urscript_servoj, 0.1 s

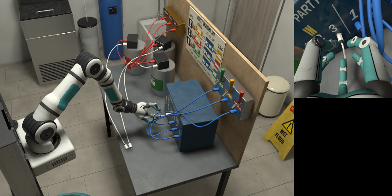R joints -14 52 110 -137 48 -18, 723 32 136, 83 -32 -46, -46 9 -88, 45, tips 0 -29 146, 28 -9 147, 19 26 147, -17 24 147, -28 -9 147. Torso joints 753. Base. Camera -19 -1020 1452, 40 62 -68, 84 -54 0
servoj([-0.2404, 0.9109, 1.9115, -2.3977, 0.8418, -0.3187])
rq_move(183)
set_thumb([0.000, -0.029, 0.146])
set_index([0.028, -0.009, 0.147])
set_middle([0.019, 0.026, 0.147])
set_ring([-0.017, 0.024, 0.147])
set_little([-0.028, -0.009, 0.147])
set_torso([0.753])
set_base([0.000, 0.000, 0.0000])

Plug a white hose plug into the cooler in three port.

servoj([-0.3182, 0.8114, 2.0160, -2.1540, 0.8024, -0.5374])
rq_move(187)
set_index([0.027, -0.009, 0.147])
set_middle([0.018, 0.024, 0.147])
set_little([-0.027, -0.009, 0.147])
set_base([0.000, 0.000, -0.0002])
